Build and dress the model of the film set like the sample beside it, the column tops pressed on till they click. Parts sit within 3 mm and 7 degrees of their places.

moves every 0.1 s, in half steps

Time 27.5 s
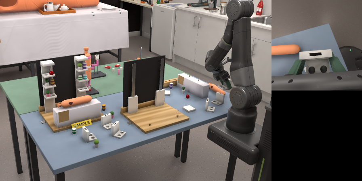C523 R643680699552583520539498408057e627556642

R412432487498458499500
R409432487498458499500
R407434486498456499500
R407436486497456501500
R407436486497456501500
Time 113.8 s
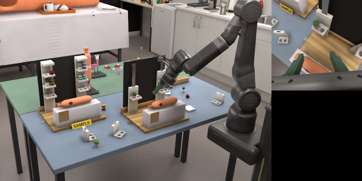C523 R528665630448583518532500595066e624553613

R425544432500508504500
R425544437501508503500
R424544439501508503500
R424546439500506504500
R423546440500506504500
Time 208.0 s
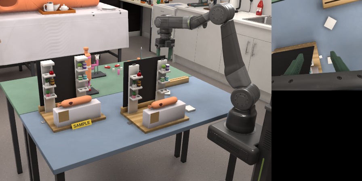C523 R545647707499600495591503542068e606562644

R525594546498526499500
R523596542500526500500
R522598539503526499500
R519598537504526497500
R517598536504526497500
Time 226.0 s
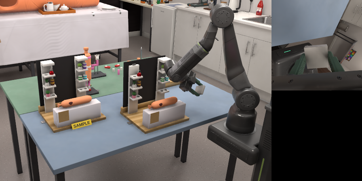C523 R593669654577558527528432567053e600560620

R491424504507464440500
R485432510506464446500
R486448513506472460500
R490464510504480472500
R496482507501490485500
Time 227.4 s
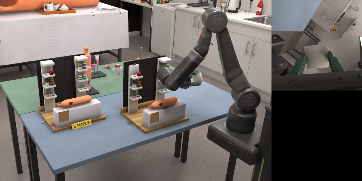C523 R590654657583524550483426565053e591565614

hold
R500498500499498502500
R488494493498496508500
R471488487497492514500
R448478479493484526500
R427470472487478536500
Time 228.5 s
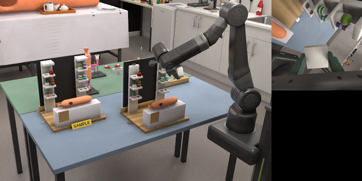C523 R560643647546567558493437577053e611556610

R394468490463466530500
R395468493462464525500
R394468495459464521500
R394468499457464517500
R396468503457462513500
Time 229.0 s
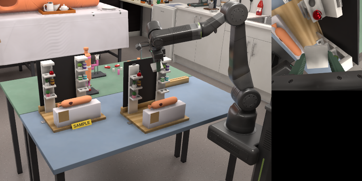C523 R528634644510593535474469592053e611556613

R400470505459462509500
R405474508460464506500
R423480508466468504500
R443488508474476502500
R469502503486486501500
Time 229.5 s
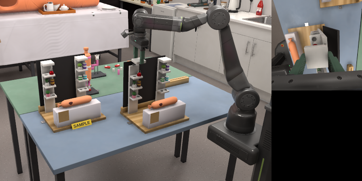C523 R505628646500600503448497585053e594563619

R487518500494494499500
R498514499
hold
hold
hold
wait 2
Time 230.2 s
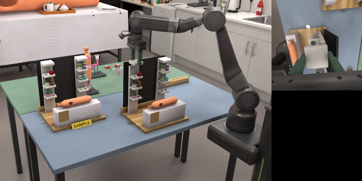C523 R503631646500600500446500584053e592565620

hold
hold
R503498499
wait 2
R503500499
R504504500
R504506500
R503506499499500502500
R503506499
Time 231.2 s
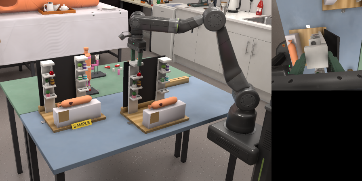C523 R503632646500600500446500584053e592564620

R503506499
R503506499
R503508499
R503506499
hold
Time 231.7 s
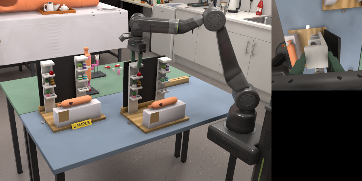C523 R503634646500600500446500584053e592564620

hold
R503506499
R503512499
R503516499
R503520499
R504520497
hold
R504512497
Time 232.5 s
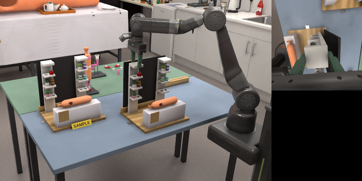C523 R503634646499600501446499584053e592564620

R504502497
R504498497
R504494497
R504492497
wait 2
R503498499
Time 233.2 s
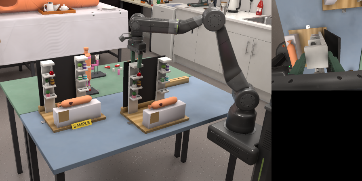C523 R503634646500600500446500584053e592565620

hold
hold
hold
R503498499
hold
hold
hold
R503498499500500500510
R503498499500500500507
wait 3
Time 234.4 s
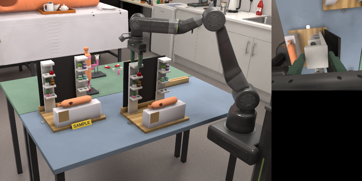C523 R503634646500600500446500584060e591565620

hold
R503494499
R503478499
R505462496
R514458483
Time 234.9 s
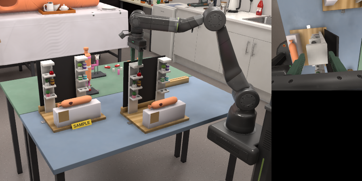C523 R503630646500600500446500584060e592564620

R526460464
R539460444
R549458431
R553458422
R552460421
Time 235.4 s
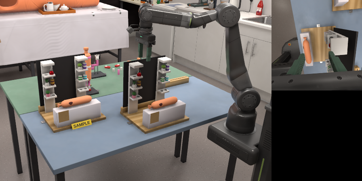C523 R514618628500600500446500584060e605558615

R550462425500500500500
R546464432
R536472449
R524482468
R512492486
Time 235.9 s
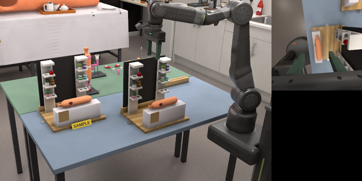C523 R523611614499600500446499584060e616555611

hold
R502500501
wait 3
R501498503
hold
hold
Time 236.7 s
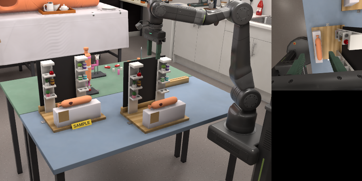C523 R523611614500600500446500584060e616555611

hold
hold
hold
hold
hold
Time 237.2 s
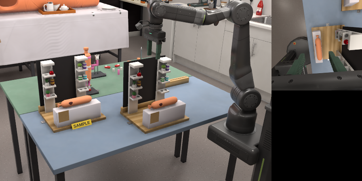C523 R523611614500600500446500584060e616555611

hold
hold
hold
hold
hold
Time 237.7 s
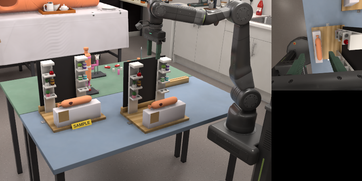C523 R523611614500600500446500584060e616555611

done
